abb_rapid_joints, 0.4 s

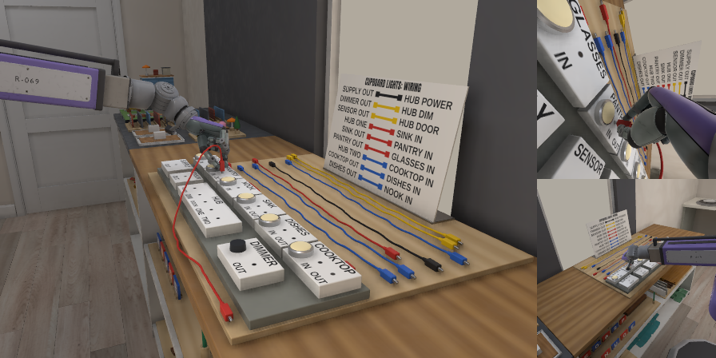R joints -3 78 44 -50 -53 23, 655 -104 916, -10 -60 -79, 98 -18 2, 0, tips 16 42 122, 15 64 122, 7 33 71, -8 29 65, -17 31 57. Torso joints 688. Base. Camera 182 -1083 1212, 51 80 -30, 84 -54 -1
MoveAbsJ [-2.7,78.3,43.6,-50.3,-53.1,22.9], vmax, fine, tool0;
g_MoveTo 0.0;
Set_thumb [16.3,41.9,121.7];
Set_index [15.4,64.2,122.5];
Set_middle [7.2,32.9,71.2];
Set_ring [-7.7,29.2,64.8];
Set_little [-17.0,30.5,57.3];
Set_torso [688.2];
Set_base [0.0,0.0,0.0];

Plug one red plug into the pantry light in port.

MoveAbsJ [2.2,80.8,34.4,-32.5,-48.9,14.8], vmax, fine, tool0;
g_MoveTo 0.2;
Set_thumb [17.2,53.0,117.9];
Set_index [16.6,53.3,120.4];
Set_middle [7.1,32.7,70.5];
Set_ring [-8.0,29.3,63.2];
Set_little [-16.1,30.6,57.5];
Set_base [0.1,0.0,0.0];
